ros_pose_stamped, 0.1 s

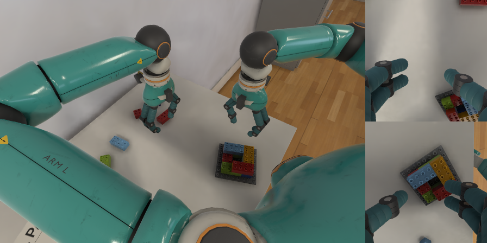R 360 -3 161, -6 -3 -100, -88 -48 6, 45, tips 0 -32 145, 12 31 147, -12 31 147. L 445 212 179, -2 5 -100, 47 -88 -6, 45, tips 0 32 145, 12 -30 146, -12 -30 147. Base. Camera 69 254 640, 60 -16 -79, -32 -95 -5
right_pose: {position: {x: 0.3605, y: -0.0029, z: 0.1605}, orientation: {x: 0.859, y: -0.511, z: -0.018, w: 0.027}}
right_gripper: {position: 0.0454}
right_thumb: {thumb_x: 0.0000, thumb_y: -0.0318, thumb_z: 0.1451}
right_index: {index_x: 0.0115, index_y: 0.0307, index_z: 0.1465}
right_middle: {middle_x: -0.0115, middle_y: 0.0308, middle_z: 0.1469}
left_pose: {position: {x: 0.4447, y: 0.2124, z: 0.1790}, orientation: {x: -0.970, y: -0.243, z: 0.005, w: 0.028}}
left_gripper: {position: 0.0448}
left_thumb: {thumb_x: 0.0000, thumb_y: 0.0315, thumb_z: 0.1454}
left_index: {index_x: 0.0115, index_y: -0.0303, index_z: 0.1464}
left_middle: {middle_x: -0.0115, middle_y: -0.0303, middle_z: 0.1468}
base: {forward: 0.0000, left: 0.0000, turn_left: 0.000}

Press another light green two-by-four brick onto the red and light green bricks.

right_pose: {position: {x: 0.3603, y: -0.0038, z: 0.1609}, orientation: {x: 0.859, y: -0.511, z: -0.018, w: 0.027}}
right_thumb: {thumb_x: 0.0000, thumb_y: -0.0322, thumb_z: 0.1451}
right_index: {index_x: 0.0115, index_y: 0.0299, index_z: 0.1468}
right_middle: {middle_x: -0.0115, middle_y: 0.0306, middle_z: 0.1469}
left_pose: {position: {x: 0.4443, y: 0.2115, z: 0.1794}, orientation: {x: -0.970, y: -0.242, z: 0.004, w: 0.028}}
left_gripper: {position: 0.0452}
left_thumb: {thumb_x: 0.0000, thumb_y: 0.0317, thumb_z: 0.1456}
left_index: {index_x: 0.0115, index_y: -0.0307, index_z: 0.1465}
left_middle: {middle_x: -0.0115, middle_y: -0.0307, middle_z: 0.1469}
base: {forward: 0.0071, left: 0.0217, turn_left: -0.062}
